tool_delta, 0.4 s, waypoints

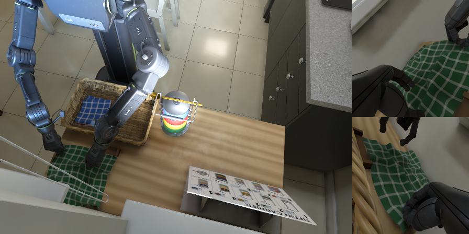R -467 1046 321, 2 100 -5, 34 -5 -94, 0, tips 14 38 102, 19 46 104, 5 46 104, -8 36 47, -18 35 43. L -293 998 258, -3 100 -4, 61 5 79, 43, tips 12 -11 104, 20 -67 106, 5 -68 106, -8 -34 55, -18 -33 50. Base. Camera 1069, 4 91 42, 100 -4 0

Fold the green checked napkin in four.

R454493493t501503499i500498500m500499499r500499501l500500500 L500500500500500500501t500500500i500500500m500500500r500500500l500500499 B500500500
